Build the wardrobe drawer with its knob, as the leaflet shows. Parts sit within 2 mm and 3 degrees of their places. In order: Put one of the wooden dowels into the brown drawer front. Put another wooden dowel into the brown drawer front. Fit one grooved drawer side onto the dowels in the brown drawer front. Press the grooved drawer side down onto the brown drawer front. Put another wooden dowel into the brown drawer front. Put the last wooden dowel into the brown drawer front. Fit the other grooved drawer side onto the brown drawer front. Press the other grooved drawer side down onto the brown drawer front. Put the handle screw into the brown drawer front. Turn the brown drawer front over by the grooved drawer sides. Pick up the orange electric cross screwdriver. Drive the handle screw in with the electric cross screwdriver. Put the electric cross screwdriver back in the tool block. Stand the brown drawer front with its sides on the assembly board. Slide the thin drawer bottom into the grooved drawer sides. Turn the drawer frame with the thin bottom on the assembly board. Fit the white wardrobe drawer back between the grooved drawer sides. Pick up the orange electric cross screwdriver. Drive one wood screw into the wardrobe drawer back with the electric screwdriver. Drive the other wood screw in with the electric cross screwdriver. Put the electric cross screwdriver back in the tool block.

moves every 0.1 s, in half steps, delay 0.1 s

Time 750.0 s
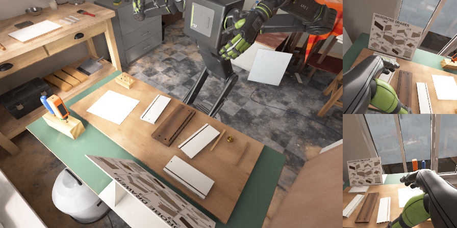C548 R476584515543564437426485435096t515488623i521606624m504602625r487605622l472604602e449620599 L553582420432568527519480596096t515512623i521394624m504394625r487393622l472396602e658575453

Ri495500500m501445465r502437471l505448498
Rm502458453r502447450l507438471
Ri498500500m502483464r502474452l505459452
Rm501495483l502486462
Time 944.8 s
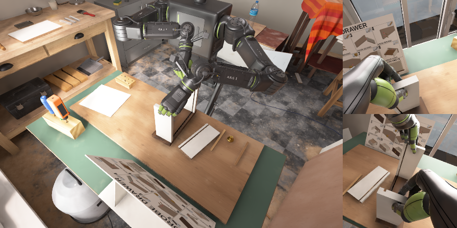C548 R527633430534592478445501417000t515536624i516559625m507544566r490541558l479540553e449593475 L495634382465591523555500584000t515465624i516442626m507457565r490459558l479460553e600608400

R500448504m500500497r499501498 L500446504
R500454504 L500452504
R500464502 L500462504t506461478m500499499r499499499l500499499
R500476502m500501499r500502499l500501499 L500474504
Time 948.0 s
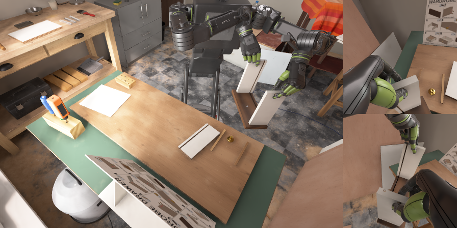C548 R605621450540592501502500400001t516536624i516559625m507545562r490543556l478542551e517588443 L607622393458591499497500600001t515465624i516442626m507455563r490458556l478458551e682605466

R484496494500496500500 L494496496500496500500
R474496488500492500500 L494496490500490500500
R466496480500486500500 L496494484500486500500
R458496471500480500500 L496494480500482500500
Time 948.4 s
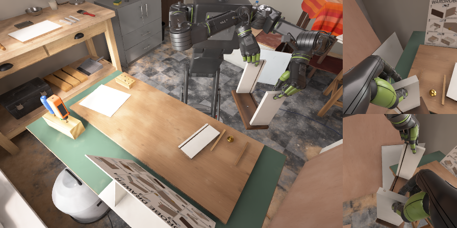C548 R602621448540592503507500400001t515536624i516559625m507545562r490543556l478542551e509589443 L607622391458591496492500600001t515465624i516442626m507455563r490458556l478458551e680605464

R452496465500476500500 L496494476500478500500
R446496461500476498500 L496494476500476500500
R445496459500476498500 L496494476500474500500
R447496457500474500500 L496496478500474500500
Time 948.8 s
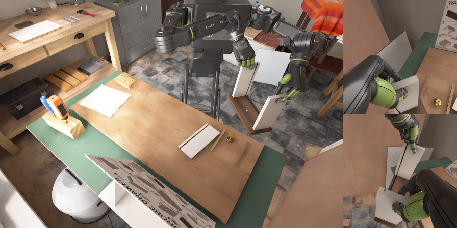C548 R593621441539592509522501403001t515536624i516559625m507545562r490543556l478542551e495593445 L607622385459591490478500597001t515465624i516442626m507455563r490458556l478458551e677605461

R449496457500474500500 L496494478500474500500
R449496457498474500500 L496494480500476500500
R449496455498474500500 L494494482500476500500
R449496453500476500500 L492494482500474500500
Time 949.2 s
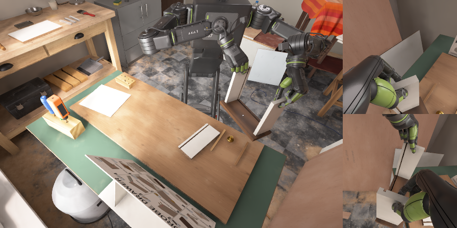C548 R582621431536592517541500409001t515536624i516559625m507545562r490543556l478542551e479597450 L606622379462591483459500591001t515465624i516442626m507455563r490458556l478458551e672604457

R449496453500476500500 L492494482500474500500
R451496453500476500500 L492496482500476500500
R451496451500474500500 L492494484500476500500
R453498451498474502500 L492494486500474500500
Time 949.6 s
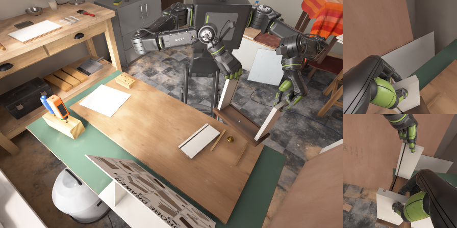C548 R571621421533591524558501418001t515536624i516559625m507545562r490543556l478542551e472600454 L605622374466591475442500581001t515465624i516442626m507455563r490458556l478458551e665604452

R455498451498476502500 L492494486500474500500e462488478
R457498451500476502500 L490496488500476500500e466488482
R459500453500476500500 L492498488500478500500
R464504462500480500500 L492502490500480500500
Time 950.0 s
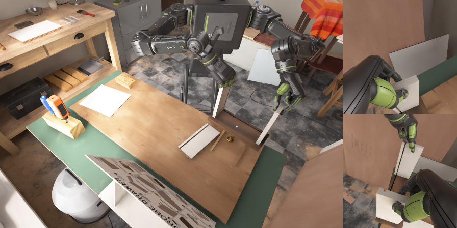C548 R560621408527592530574500433001t515536623i516559625m507545562r490543556l478542551e473602454 L603622370472591468426500567002t515465624i516442626m507455563r490458556l478458551e656601446

R474508472500484502500 L494506494500484500500
R482508484498490502500t508538479i509460475 L498506498500490500500
R492506494 L502506502
R496504502500498502500 L502502504
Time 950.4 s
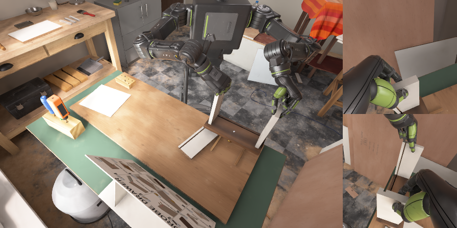C548 R555623402524591532580500440000t515537623i516560625m507545562r490543556l478542551e475603453 L601624368475591466419500559002t516465624i516442626m507455563r490458556l478458551e652602445

hold
R500498504 L504496502
hold
L504496502
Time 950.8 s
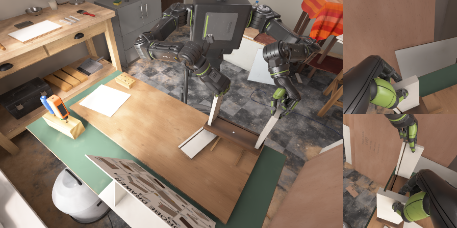C548 R555624401524591533581500441001t515537623i516560625m507545562r490543556l478542551e475603452 L601625368475591466419500559002t516465624i516442626m507455563r490458556l478458551e652602445

hold
hold
hold
hold
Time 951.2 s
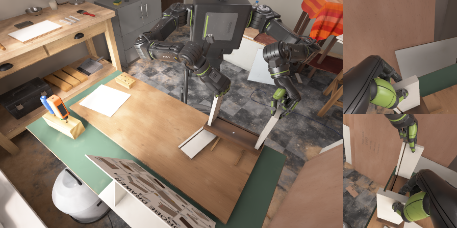C548 R555624401524591533581500441001t515537623i516560625m507545562r490543556l478542551e475603452 L601625368475591466419500559002t516465624i516442626m507455563r490458556l478458551e652602445

hold
hold
R498498504 L504496504
R500500506 L504498504
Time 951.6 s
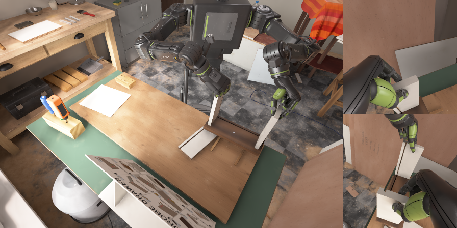C548 R555624401524591533581500441001t515537623i516560625m507545562r490543556l478542551e475603452 L601625368475591466419500559002t516465624i516442626m507455563r490458556l478458551e652602445

R500502506 L504502504
R500504508 L506504506
R500506508 L506504506
R502506508 L506504506
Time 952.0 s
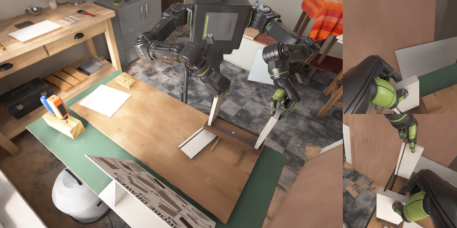C548 R555625401524591533581500441000t515537623i516560625m507545562r490543556l478542551e475604453 L601626368475591466419500559002t516465624i516442626m507455563r490458556l478458551e652603445

R500504506
R500502506 L504500504
hold
hold
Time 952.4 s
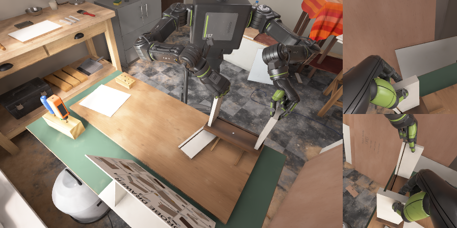C548 R556626402524591533581500441000t515537623i516560625m507545562r490543556l478542551e475605453 L602628369475591466419500559002t516465624i516442626m507455563r490458556l478458551e653604445

hold
hold
R500498506 L504498504
R500500506
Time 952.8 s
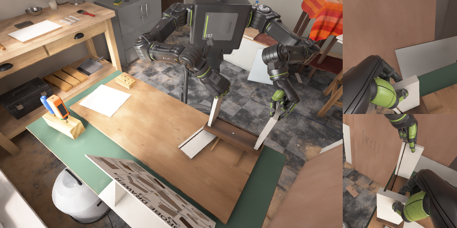C548 R556627402524591533581500441000t515537623i516560625m507545562r490543556l478542551e475605453 L602628369475591466419500559002t516465624i516442626m507455563r490458556l478458551e653604445

R498500506 L502500504
R498502506 L502500502
R498504504 L502502502
R500504504e502496498 L504502502
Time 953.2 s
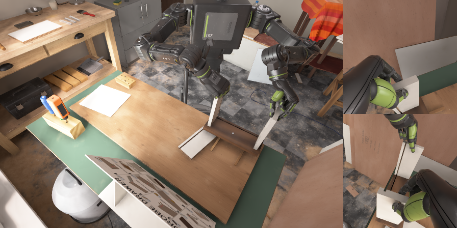C548 R555628402524591533581500441000t515537623i516560625m507545562r490543556l478542551e475606453 L602629369475591466419500559002t516465624i516442626m507455563r490458556l478458551e653605446

R500504506 L504502504
R500502506 L504502504500500502500
R498502504 L504502502
R498502504 L504500502
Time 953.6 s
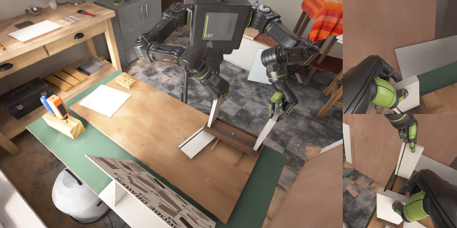C548 R556629402524591533581500441000t515537623i516560625m507545562r490543556l478542551e474605453 L602630369475590466419500558002t516465624i516442626m507455563r490458556l478458551e653606446

hold
hold
R500502504500500504500t506529486i507467483
Rt502510497i502488496
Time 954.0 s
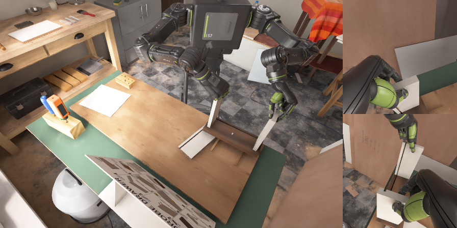C548 R555629402524591533581500441000t515537623i516560625m507545562r490543556l478542551e474606453 L602631369475590465419500559002t516465624i516442626m507455563r490458556l478458551e653606446

Rt500499500i500501500 L504498502
Rt500497500i500503500
Rt500495500i499505500
Rt500485500i499513499m500499505r500498504l500499504
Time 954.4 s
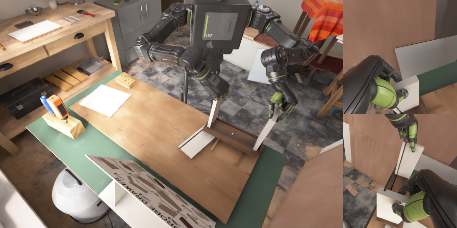C548 R555629402523592533581501441004t515535624i516563626m507545562r490543556l478542551e475605453 L602631369475590465419500558002t516465624i516442626m507455563r490458556l478458551e653606446

Rt500487500i500513499m500499504l500499503
Rt500492501i500507500m500499509r500498507l501498506
Rt500498500i500500501r500500504l500499503
Rm499500506r500500504l500500503
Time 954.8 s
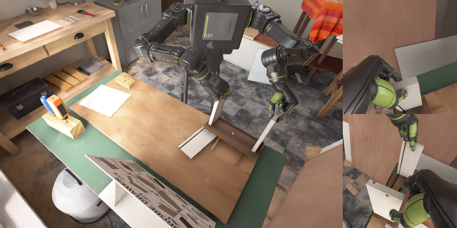C548 R555630402522592533581501441023t515522624i515575625m507544568r490541560l478540554e475605453 L602631369475590465419500559001t513465624i516442626m507455563r490458556l478458551e654606446

R500496502i500498500r500500502l500500502
R498490500r500500502
R498484498m500500501r500500502
R494474496i500499500l501500501
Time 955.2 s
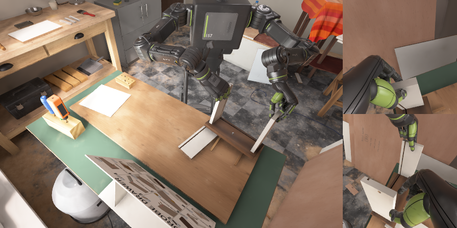C548 R555629402522592533581501441021t515522624i515573626m506543573r490541564l478540558e475605453 L602631369475590466419500559001t513465623i516442626m507455563r490458556l478458551e654606446

R492464492r500499501
R490460490 Lt510461478r500499500
R492462490
R494470494l500499501
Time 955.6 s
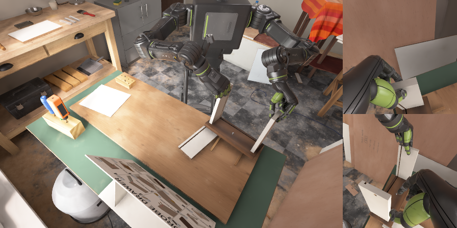C548 R553622400522592533581501441021t515522624i515573626m506543574r490540566l479540559e476601452 L602631369475590466419500559001t513465623i516442626m507455563r490457556l478458551e654606446

R496480496
R498490500
hold
hold
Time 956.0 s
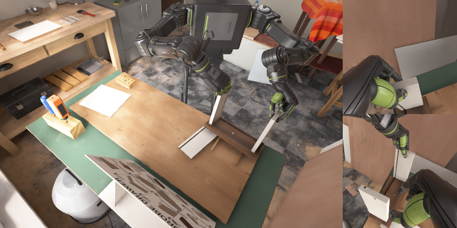C548 R552618398522592533581501441021t515522624i515573626m506543574r490540566l479539560e477599451 L602631369475590466419500559001t514465624i516442626m507455563r490457556l478458551e654606446

hold
R500498502
hold
Rt500496501i500505501m500500504
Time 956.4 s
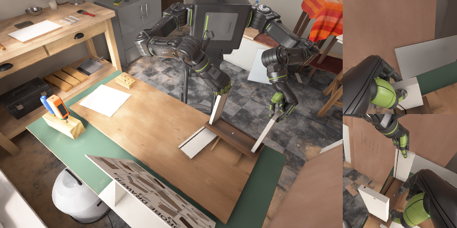C548 R552618398522592533581501441021t515522624i515573626m506543574r490540566l479539560e477599451 L602631369475590466419500559001t514465624i516442626m507455563r490457556l478458551e654606446

Rt500486502i501516501m499504521
Rt500475501i503522501m498527543
Rt500472498i507526498m499552545
Rt500479497i505516498m500553528 Lt511461478i510542473
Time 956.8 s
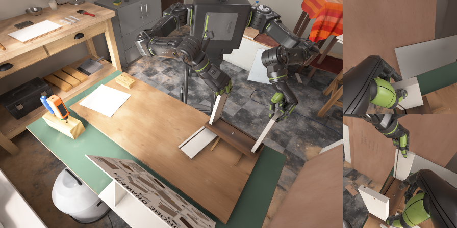C548 R552618398522592533581501441056t515503626i517592627m505556609r490540566l479539560e477599451 L602631369475590466419500559001t514465624i516442626m507455563r490457556l478458551e654606446

Ri505510498m502539508
Rm502518500
hold
hold
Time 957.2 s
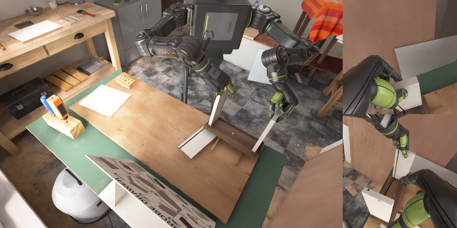C548 R552618398522592533581501441096t515488623i523604625m506605626r490540566l479539560e477599451 L602631369475590466419500559001t515465624i516442626m507455563r490457556l478458551e654606446

R486486504498502504500t500510502i501489501m500489500
R470474504496506508500t500512502i501488501m500488500
R450458505492508514500t500515501i500489500m500489500
R430446505490510520500t500511500i500491499m500488500e472450516
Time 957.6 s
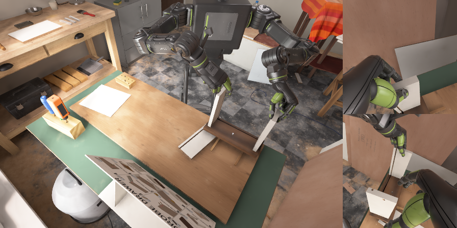C548 R548615398519593530579504439082t515498625i524593626m506596625r490540566l479539560e475598452 L602631369475590466419500559002t516465624i516442626m507455563r490457556l478458551e654606446

R420438505490512524500t500509500i500497500m500495500
R418436505490514526500t500504500i500496500m500495500
R416436505490514526500t500503500i500498500
R416436505490514526500t501515499i499491500m500492499r500500498l500501498
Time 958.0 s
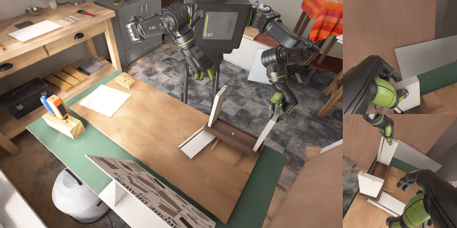C548 R527600398502598520570513430064t515508625i524587626m506587626r490540566l479539560e467584458 L602631369475590466419500559002t516465624i516442626m507455563r490457556l478458551e654606446

R414446505490514528500t500505500i500497500m500496500r500500499l500500499
R414462505488514528500t501519497i499490499m500490498r500501498l500501498
R410484505488514528500t499492500i500503500m500503500r500500501l501500501
R408500505488514530500e470490532
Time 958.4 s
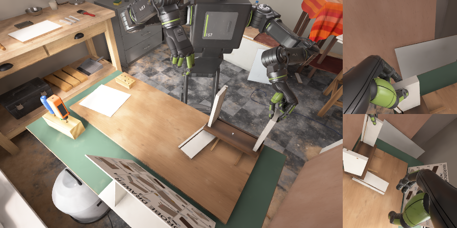C548 R510593398486598512560518422043t516521624i523579625m506579624r490541564l478539558e463579462 L602631369475590466419500559002t516465624i516442626m507455563r490457556l478458551e654606446

R406510505488514530500m500506501l500500501e470494532
R406512505488514530500r500500501e470500532
R408512505488514530500
R408512505488516530500 Lt507461478
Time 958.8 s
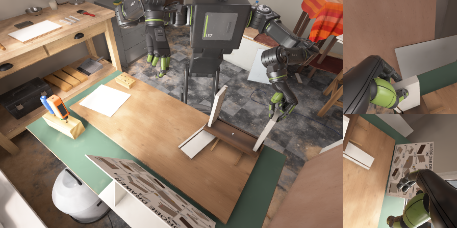C548 R487595398465594506546523414061t515509625i523585626m506585625r490540566l478539559e456578470 L602631369475590466419500559002t516465624i516442626m507455563r490457556l478458551e654606446

R406514505488516530500
R406514505488514530500
R408514505488514530500
R408514503488514530500
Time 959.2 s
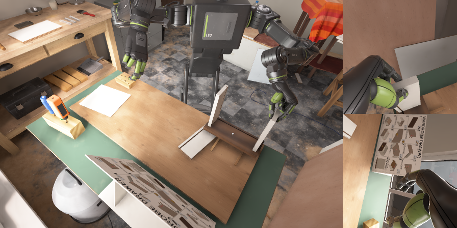C548 R465598399446584503531522407061t515509625i523585626m506585625r490540566l478539559e449581478 L602631369475590466419500559001t516465624i516442626m507455563r490457556l478458551e654606446

R408514503488516530500
R408516503488514530500e482512528
R412528503488514530500e482516530
R416538503488514528500e484524526
